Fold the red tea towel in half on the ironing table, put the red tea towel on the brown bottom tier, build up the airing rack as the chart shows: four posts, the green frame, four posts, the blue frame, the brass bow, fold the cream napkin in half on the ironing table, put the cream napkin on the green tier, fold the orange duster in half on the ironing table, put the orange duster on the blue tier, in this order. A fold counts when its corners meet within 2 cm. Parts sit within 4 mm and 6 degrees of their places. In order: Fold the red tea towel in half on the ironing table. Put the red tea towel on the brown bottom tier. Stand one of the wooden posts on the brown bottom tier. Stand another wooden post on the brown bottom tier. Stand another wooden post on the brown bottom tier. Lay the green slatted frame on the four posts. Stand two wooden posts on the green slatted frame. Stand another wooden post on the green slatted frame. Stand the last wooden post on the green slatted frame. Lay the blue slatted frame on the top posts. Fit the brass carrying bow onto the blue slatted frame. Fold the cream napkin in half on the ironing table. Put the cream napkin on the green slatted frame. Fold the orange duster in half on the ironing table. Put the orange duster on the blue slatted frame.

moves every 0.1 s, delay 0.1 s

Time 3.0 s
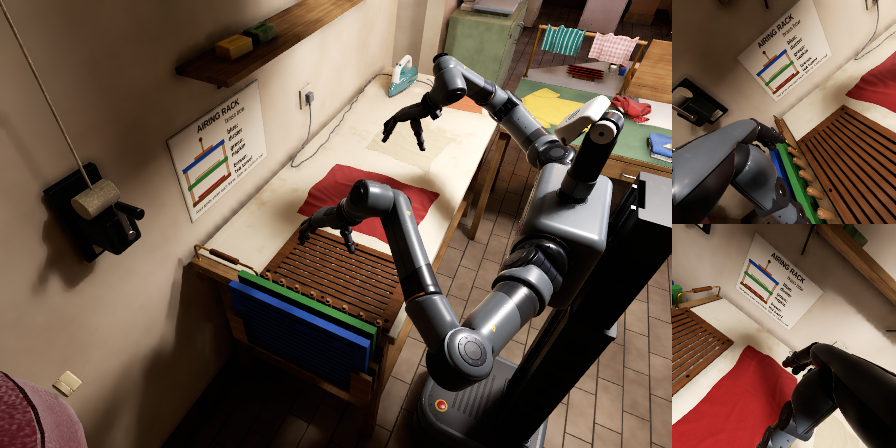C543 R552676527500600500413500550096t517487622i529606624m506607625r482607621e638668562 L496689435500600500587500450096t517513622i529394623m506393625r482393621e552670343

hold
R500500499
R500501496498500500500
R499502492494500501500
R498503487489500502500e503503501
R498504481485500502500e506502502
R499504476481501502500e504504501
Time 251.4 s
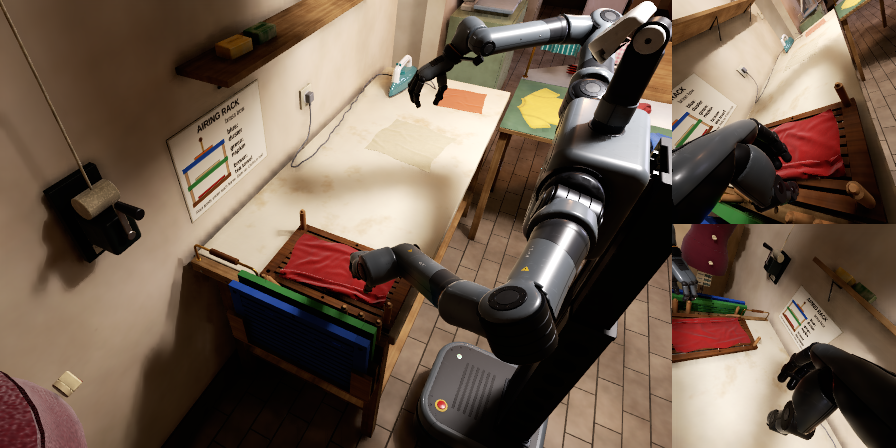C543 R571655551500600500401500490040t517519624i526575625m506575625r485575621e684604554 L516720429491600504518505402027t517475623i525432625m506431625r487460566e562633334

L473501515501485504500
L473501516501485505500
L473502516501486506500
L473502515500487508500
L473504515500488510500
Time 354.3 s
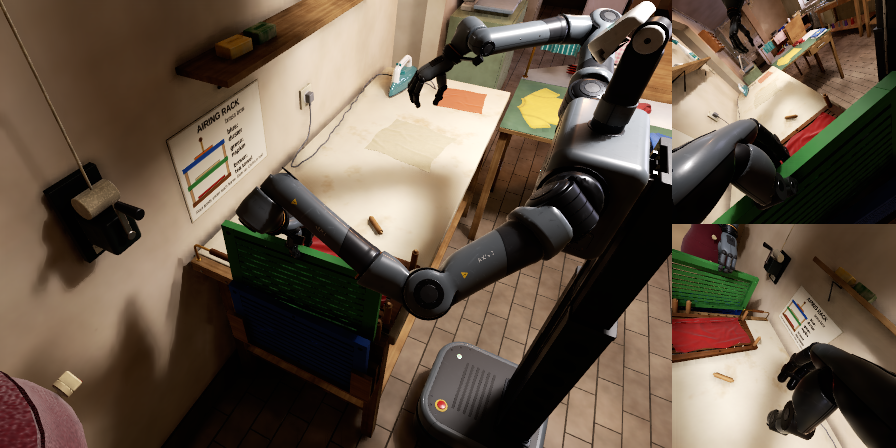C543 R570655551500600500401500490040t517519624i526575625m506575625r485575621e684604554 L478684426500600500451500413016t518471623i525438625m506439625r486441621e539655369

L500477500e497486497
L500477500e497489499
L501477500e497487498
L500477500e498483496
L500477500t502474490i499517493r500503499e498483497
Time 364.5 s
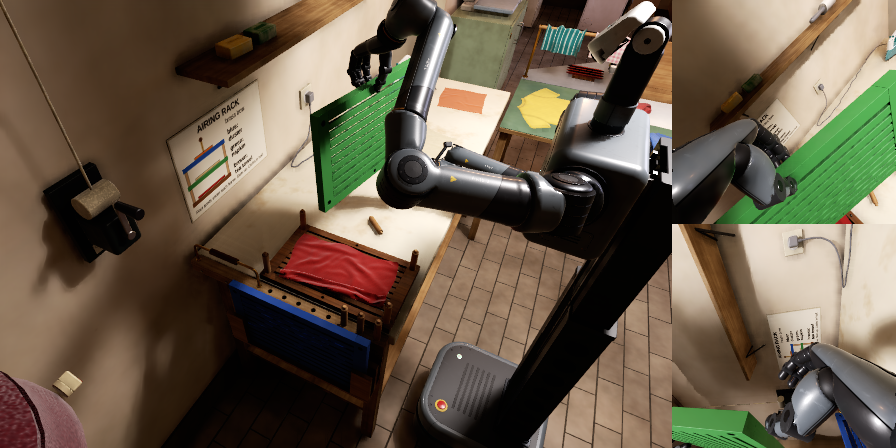C543 R552691536452428450414526545049t517514624i527580625m506580625r484580621e671703501 L524614497500600500573499431015t517470623i525438625m506439625r486440621e530614403

R496501491487498503500 L512495519500490500500e505487522
R495499491487498504500 L512495519501489500500e506486520
R494498491487498504500 L512495518501489500500e508481520
R494498491487498504500 L513495518500490500500e509480517
R495496491486498504500 L512495518500489500500e511477517
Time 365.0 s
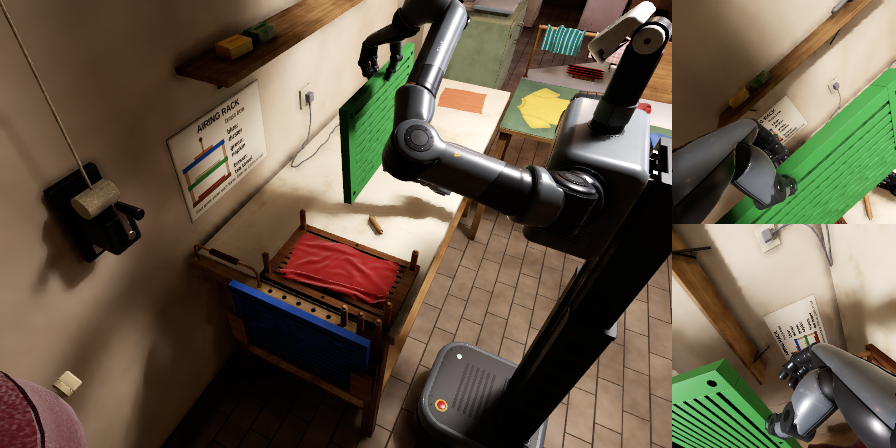C543 R549690532459414468411530535049t517514624i527580625m506580625r484580621e667704495 L530613508500600500585500447015t517470623i525438625m506439625r486440621e534606414

R495495490486498504500 L512495519500489500500e513477517
R494496490487499504500 L513496519500489500500i499518493r500502499e515477518
R494495490487499504500 L513496519500489500500e517478519
R494494490487498504500 L512496519500490500500e518479519
R494494491487498504500e496500492 L512496518500490500500e519482520
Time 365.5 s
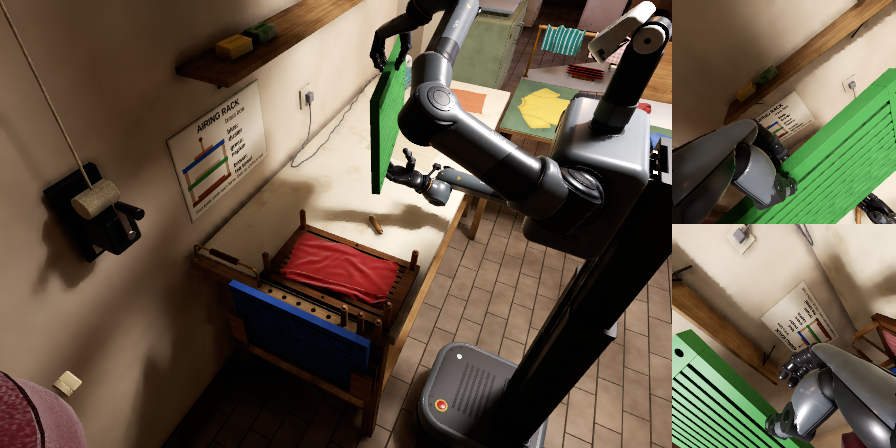C543 R547688528466407488408530525049t517514624i527580625m506580625r484580621e664704488 L536612518501600500594499465015t517470623i525438625m506439625r486440621e541596423

R495495492488498503500e498500498 L511496516501490501500e518487519
R496496492490499503500e499500501 L509497514501492501500e516489516
R497497494493499502500e499500501 L507498511500494500500e514489512
R498497496495499501500e499500501 L505498507500496500500e511492508
Re500500501 Le505496503
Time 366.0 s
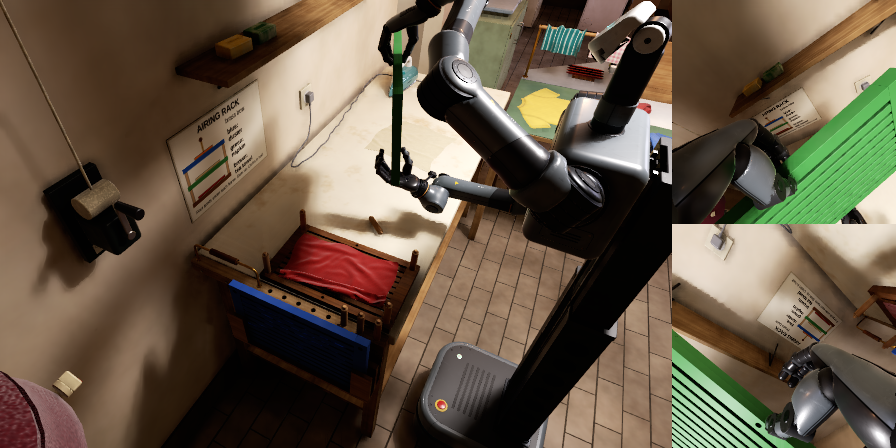C543 R544685525472404506406529517049t517514624i527580625m506580625r484580621e662704486 L541611526500600500598500480015t517470623i525438625m506439625r486440621e551587433

R500499498
hold
hold
hold
R501500500500500501500
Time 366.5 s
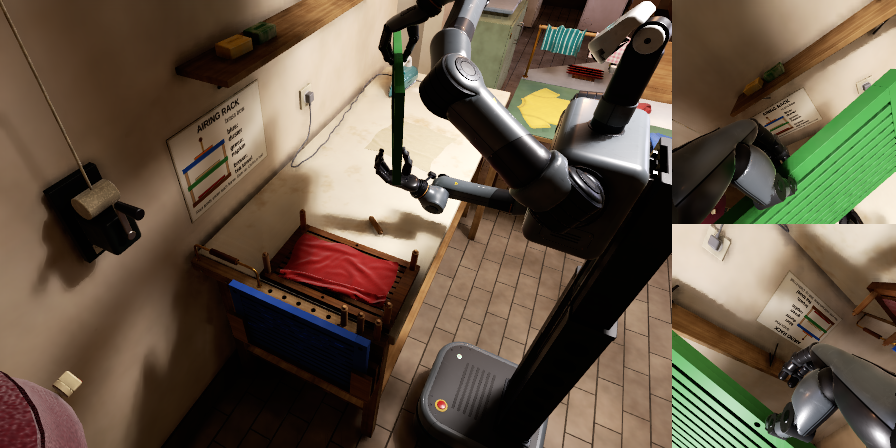C543 R544685524472404506406529516049t517514624i527580625m506580625r484580621e662704486 L541611526500600500598500480015t517470623i525438625m506439625r486440621e552587433

hold
hold
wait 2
R501497500
R502494501500500499500 L501498499
R504491501501501499500
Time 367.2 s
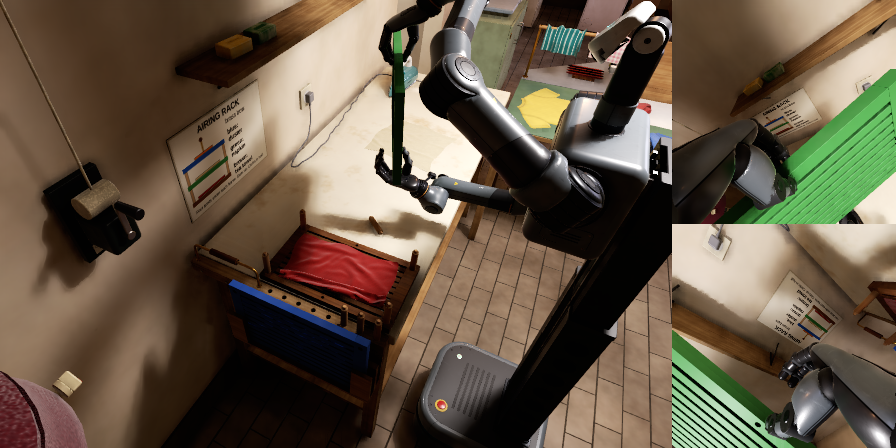C543 R544685524473404506405528516049t517514624i527580625m506580625r484580621e662704486 L541611526500600500598500480015t517470623i525438625m506439625r486440621e552587433

R504489501501501499500
R504487500501500499500e505500496
R503487500501500499500e504500495
R501487501e503500498
R500487500
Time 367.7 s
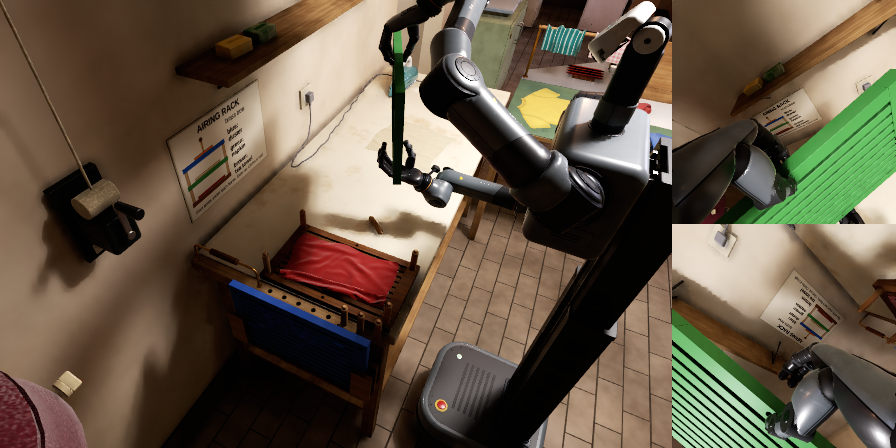C543 R546679525471405505406530518049t517514624i527580625m506580625r484580621e665704485 L541611526500600500598500480015t517470623i525438625m506439625r486440621e552587433

R500489500
R500490500
R499492500 Lr500501500
R500494499
hold
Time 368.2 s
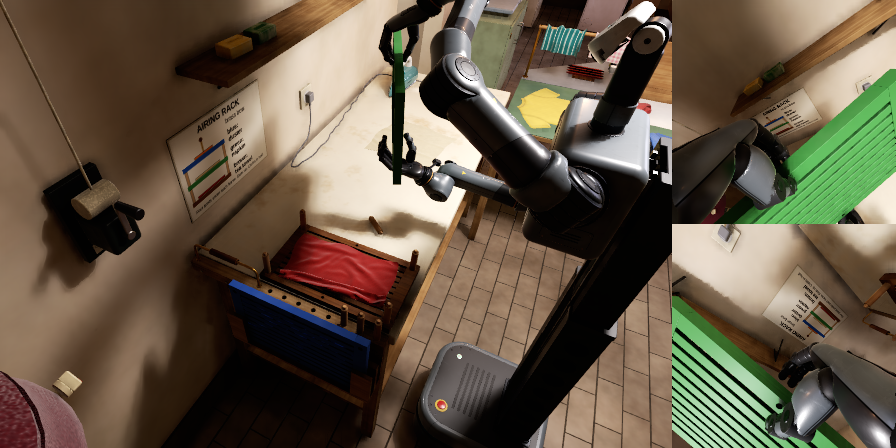C543 R545673525471405505406530518049t517514624i527580625m506580625r484580621e666704486 L541611526500600500598500480015t517470623i525438625m506439625r486440621e552587433

R500500500
Lt504474490r500503499
hold
Rt500504500i500497500m500496500r500497500
Rt500507500i500495500m500494500r500495500
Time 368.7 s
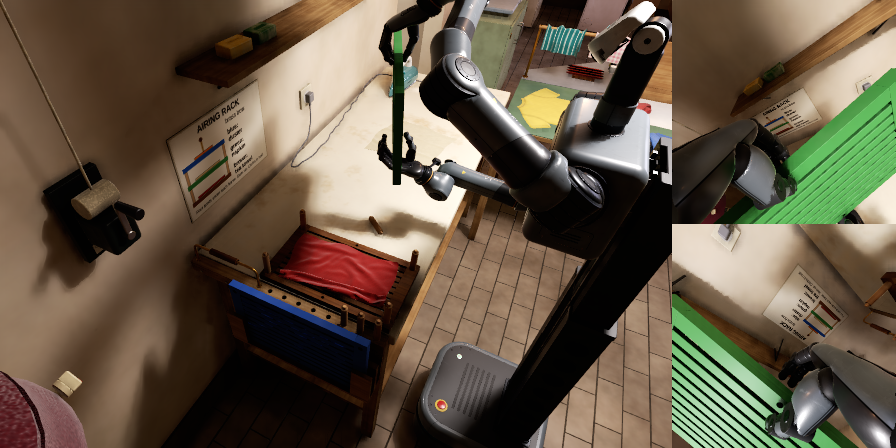C543 R545673525471405505406530518049t517514624i527580625m506580625r484580621e666704486 L541611526500600500598500480015t517470623i525438625m506439625r486440621e552587433

hold
Rt500505500i500495500m500494500r500495500
Rt500504500i500495500m500494500r500495500
Rt500504500i500495500m500494500r500495500
Rt500504500i500495500m500494500r500495500
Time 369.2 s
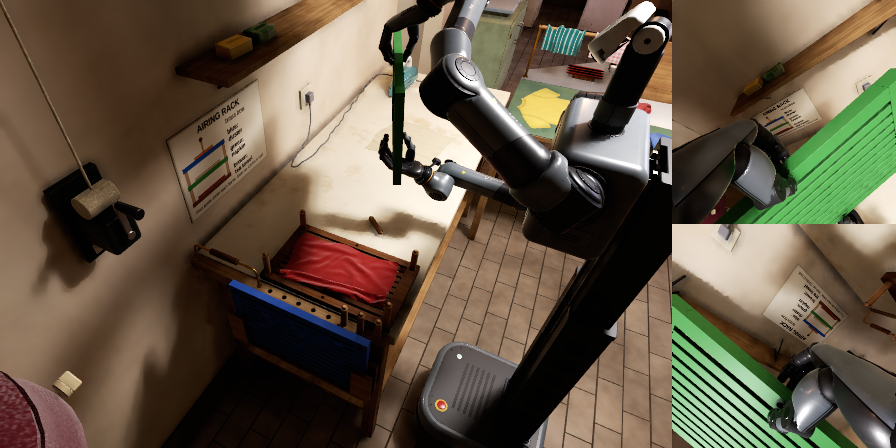C543 R545673525471405505406530518033t517522624i526572625m506570625r485573621e666704486 L541611526500600500598500480015t517470623i525438625m506439625r486440621e552587433

Rt500504500i500495500m500494500r500495500
Rt500505500i500495500m500494500r500495500
Rt500505500i500495500m500494499r500495500
Rt500505500i500495500m500494499r500495500
Rt500500499i500495500m500499499r500495500 L500499499500500499500
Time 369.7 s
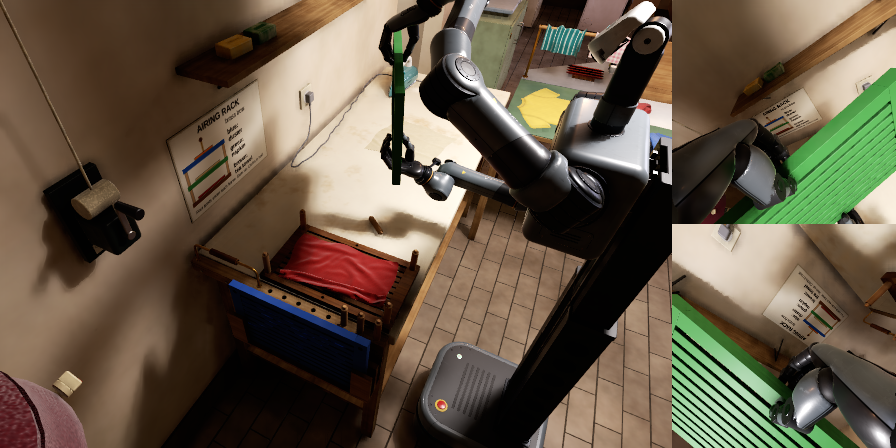C543 R545673525471405505406530518020t517527624i525565625m506563625r486565621e666704486 L541611526500600500598500480015t517470623i525438625m506439625r486440621e552587433

Rt500503499i500499500m500499499r501493500
Rt501514496i500495498m500496498
Rt502525492i499490496m500493497
Rt503531489i499486495m500491497r500495498
Rr501494497
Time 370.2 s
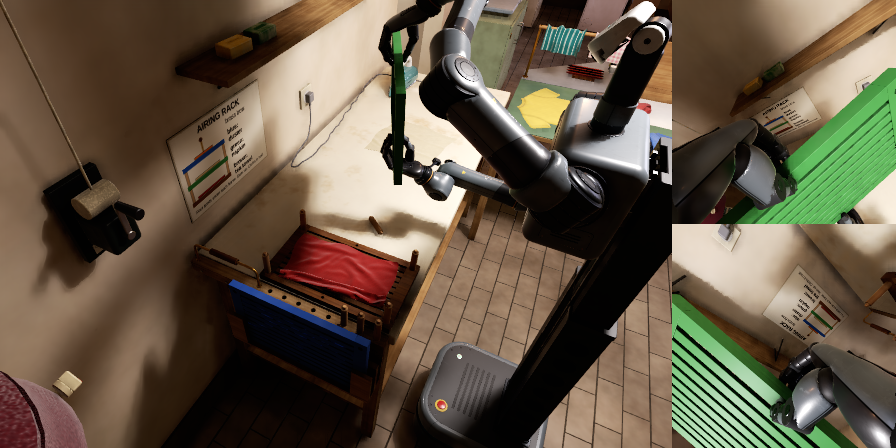C543 R545673525471405505406530518017t517529623i525563624m506562625r486560622e666704486 L541611526501600500598499480015t517470623i525438625m506439625r486440621e551587433

Ri499486495
hold
Rm500491496
R500499499500500499500
hold
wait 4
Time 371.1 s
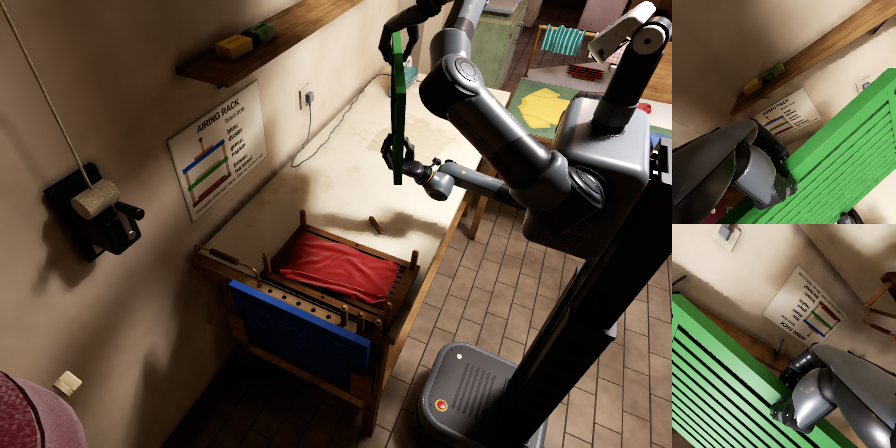C543 R545673525470405505406530518017t517529623i525563624m506561625r486560621e666704486 L541611526501600500598499480015t517470623i525438625m506439625r486440621e551587433

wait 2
L501500500500500500500t502486496i499509497m500503499r500501500
Lt500501500i500501500m500501500r500501500
Li500499500m500499500r500499500
L501499499t500501500i500499500m500498500r500498500
Lt500501500i500498500m500497500r500497500
Lt500502500i500498500m500497500r500497500
Lt500505500i500495499m500495499r499493500
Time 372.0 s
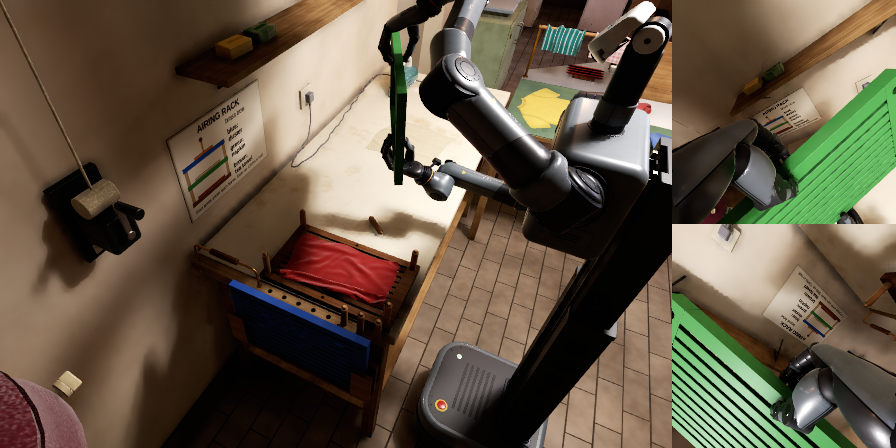C543 R545673525470405505406530518016t517529623i525563624m506561625r486560621e666704486 L541611526501600500598500480022t517473623i525434625m506436625r486437621e552587433

Lt500503500
Li500497499m500497500
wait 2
Lt499499500
L500500499500500501500i500501500
L500501499501500503500i500502500
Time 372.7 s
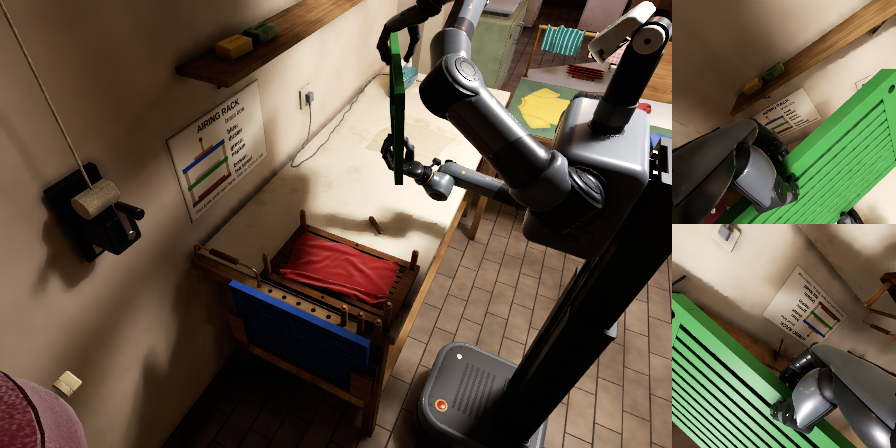C543 R545673525470405505406530518016t517529623i525563624m506561624r486560621e666704486 L541611526500600500598500480029t517475623i526429624m506431625r485431621e551587433

L501502499501499505500
L501502499501499505500i500502500
L501502500501500505500i500502500
L500502500501500505500
L500502499501499505500
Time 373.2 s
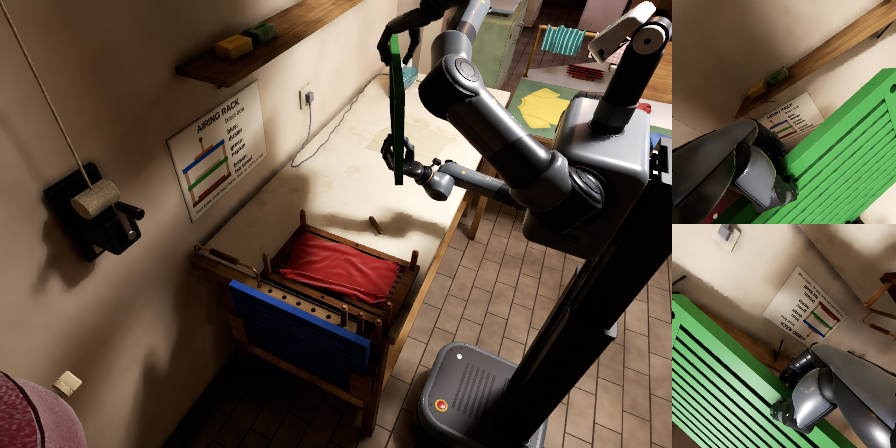C543 R545673525470405505406530518016t517529623i525563624m506561624r486560621e666704486 L541612526493600502598508481028t516475623i526431625m506431625r485431621e551587432

L500502499501499505500
L501501499501500504500
L501500499
hold
hold
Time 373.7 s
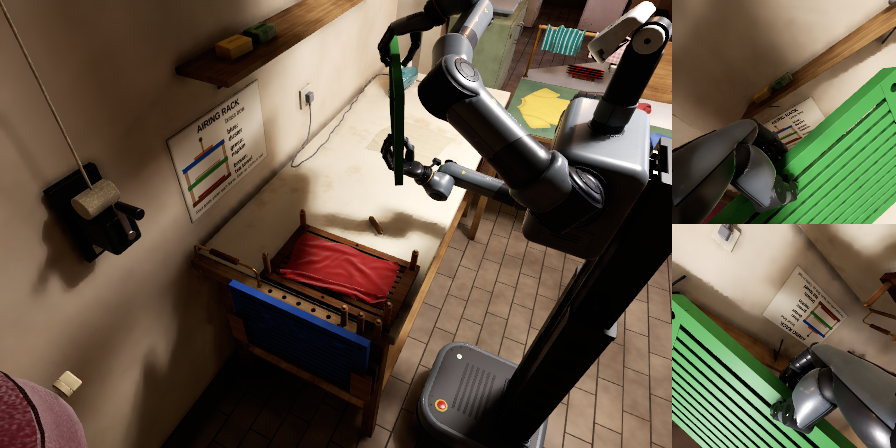C543 R545673525470405505406530518016t517529623i525563624m506561624r486560621e666704486 L541613526485599504597515482027t516475623i525432625m506431625r485431621e551587431

hold
Lt500496500m500506500r500505500
Li500499500
Lt500496500m500506499r500505500
Lt500497500m500501499r500505500
Lt501496499i500503499m500502499
